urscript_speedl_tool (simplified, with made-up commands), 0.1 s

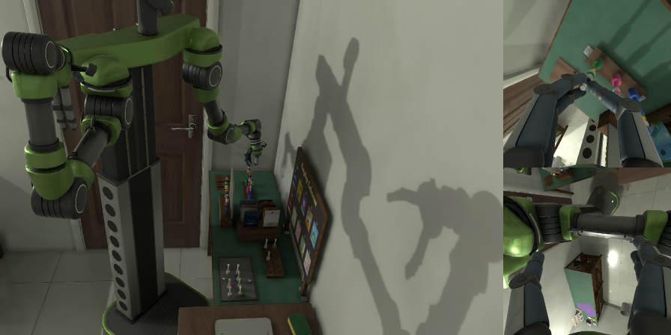R -393 462 909, 1 90 43, 8 42 -90, 126, tips 0 -75 146, 12 74 147, -12 74 147. L 111 1276 1909, -16 97 20, 61 26 -75, 0, tips 0 9 145, 12 -9 147, -12 -8 146. Base. Camera 2165, 5 56 82, 100 -9 0

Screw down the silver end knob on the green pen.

right: speedl(in_tool([0.000, 0.000, 0.000, 0.00, 0.00, 0.00]), a=5)
right: rq_move(0)
right: set_thumb([0.000, 0.000, 0.000])
right: set_index([0.000, 0.000, 0.000])
right: set_middle([0.000, 0.000, 0.000])
left: speedl(in_tool([-0.012, 0.001, 0.001, 0.00, 0.51, 2.04]), a=5)
left: rq_move(255)
left: set_thumb([0.000, 0.000, 0.000])
left: set_index([0.000, 0.000, 0.000])
left: set_middle([0.000, 0.000, 0.000])
set_base([0.000, 0.000, 0.00])
